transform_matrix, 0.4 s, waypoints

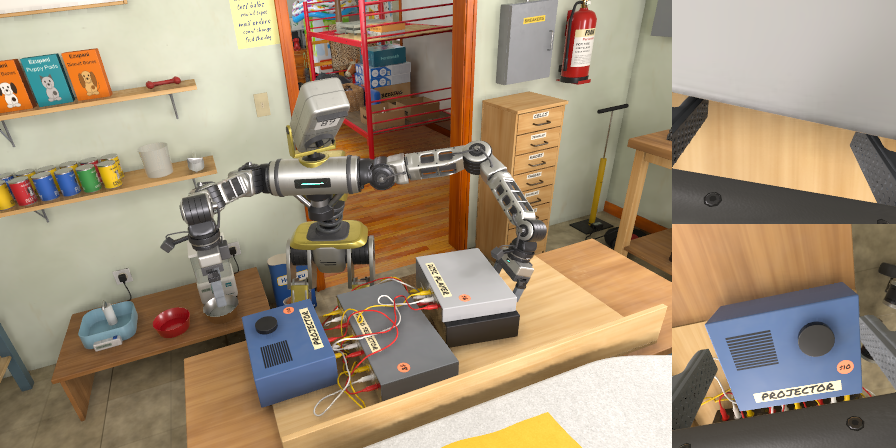R 594 -153 293, 0 0 -100, -90 -44 0, 110. L 310 564 59, 8 -33 -94, -97 -24 1, 109. Base. Camera 1424 295 897, -87 -15 -47, -12 99 -10
right matrix: 0.441 -0.897 -0.001 0.594 -0.897 -0.441 -0.001 -0.153 0.000 0.002 -1.000 0.293; gripper: 0.110
left matrix: 0.231 -0.970 0.077 0.310 -0.912 -0.243 -0.330 0.564 0.339 0.006 -0.941 0.059; gripper: 0.109
base: 0.000 0.000 0.000

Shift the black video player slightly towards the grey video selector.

right matrix: 0.441 -0.898 -0.002 0.594 -0.898 -0.441 0.001 -0.154 -0.002 0.001 -1.000 0.291
left matrix: 0.208 -0.974 0.089 0.309 -0.902 -0.226 -0.368 0.570 0.378 -0.004 -0.926 0.063
base: 0.000 0.000 -0.001
